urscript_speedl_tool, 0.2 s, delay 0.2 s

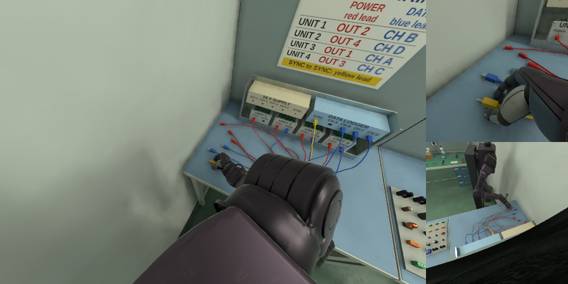R 4 649 334, -58 79 20, 32 0 95, 15, tips 13 20 104, 13 59 105, 5 36 62, -8 34 55, -18 33 50. Base. Head -45 55. Camera 1525, 0 82 57, 100 0 0

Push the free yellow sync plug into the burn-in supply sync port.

speedl(in_tool([0.000, 0.000, 0.000, 0.00, 0.00, 0.00]), a=5)
rq_move(210)
set_thumb([-0.003, 0.013, 0.000])
set_index([-0.001, -0.013, -0.001])
set_middle([0.000, 0.000, 0.000])
set_ring([0.000, 0.000, 0.000])
set_little([0.000, 0.000, 0.000])
set_base([0.000, 0.000, 0.00])
set_head([0.00, 0.00])
